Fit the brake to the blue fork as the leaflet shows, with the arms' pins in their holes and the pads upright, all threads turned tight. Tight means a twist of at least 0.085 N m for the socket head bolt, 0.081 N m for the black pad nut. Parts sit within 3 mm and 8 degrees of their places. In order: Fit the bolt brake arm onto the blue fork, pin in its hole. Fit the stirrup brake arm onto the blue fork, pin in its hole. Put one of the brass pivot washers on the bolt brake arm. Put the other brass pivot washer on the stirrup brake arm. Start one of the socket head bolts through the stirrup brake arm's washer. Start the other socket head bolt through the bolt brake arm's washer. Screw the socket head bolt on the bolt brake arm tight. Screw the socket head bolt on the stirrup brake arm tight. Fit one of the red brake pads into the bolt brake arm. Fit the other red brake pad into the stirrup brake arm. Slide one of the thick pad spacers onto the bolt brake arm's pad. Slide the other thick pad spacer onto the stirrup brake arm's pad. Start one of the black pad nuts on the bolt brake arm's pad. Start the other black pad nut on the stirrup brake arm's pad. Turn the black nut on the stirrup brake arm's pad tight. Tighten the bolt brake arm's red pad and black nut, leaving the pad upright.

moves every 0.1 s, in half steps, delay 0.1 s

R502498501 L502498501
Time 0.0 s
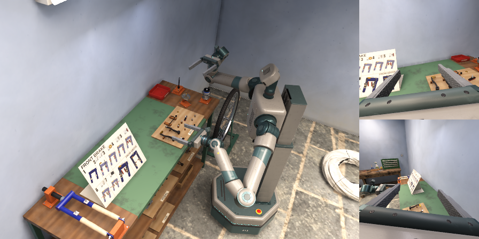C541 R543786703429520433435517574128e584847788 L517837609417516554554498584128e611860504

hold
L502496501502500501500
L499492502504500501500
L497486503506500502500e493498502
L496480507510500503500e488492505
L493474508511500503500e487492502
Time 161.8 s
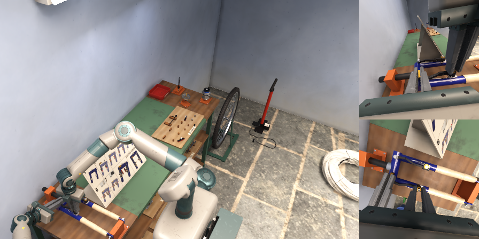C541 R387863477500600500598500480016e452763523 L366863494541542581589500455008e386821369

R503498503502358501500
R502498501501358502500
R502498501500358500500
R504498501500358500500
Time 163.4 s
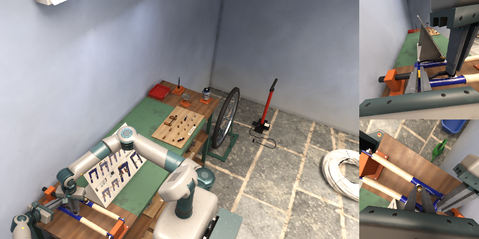C541 R387863477500600500400499496016e452780531 L366863493540542581589500455008e386820369

R502498499502358501500
R502498499502358501500
R504498499502358501500
R504498501500360500500
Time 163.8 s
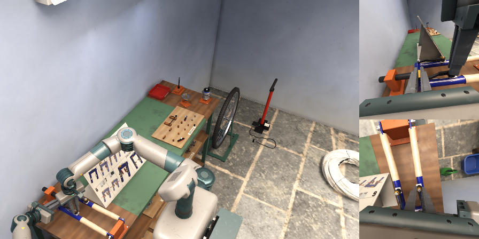C541 R387863477500600500437500422016e452782531 L366863493540542581589500455008e386820368

R504498501500360500500
R504498501500358500500
R504498501500358500500e500510500
R502498501500384500500
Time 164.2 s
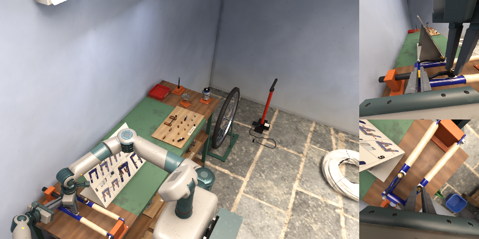C541 R387863477500600500516500401016e452785532 L366863493540542581589500455008e386820368

R502498501500428500500
hold
hold
hold
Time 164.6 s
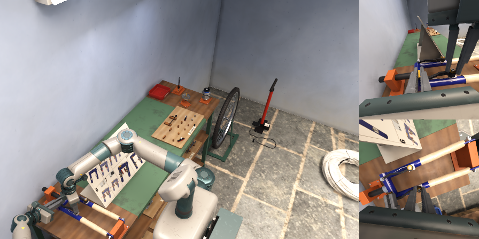C541 R387863477500600500555500417016e452786532 L366863493540542581590500455008e386820368

hold
R504496501499500502484
hold
hold
hold
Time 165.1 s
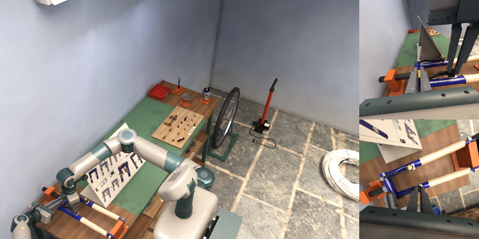C541 R387863477500600499555500417008e452786532 L366863493540542581590500455008e386820368

R504496501500526500500
R504496501500572500500
R504496501500614500500
R504498501500634500500
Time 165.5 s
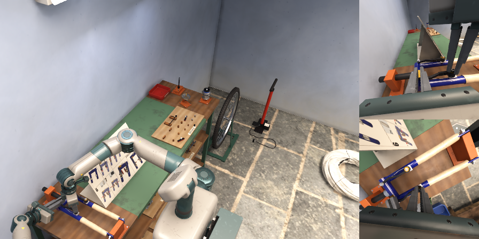C541 R387863477499600500534500406008e452785532 L366863493540542581590500455008e386820368

R504498501500640500500
R504498501500642500500e498488493
R503498503498642499500
R503498503498642499500
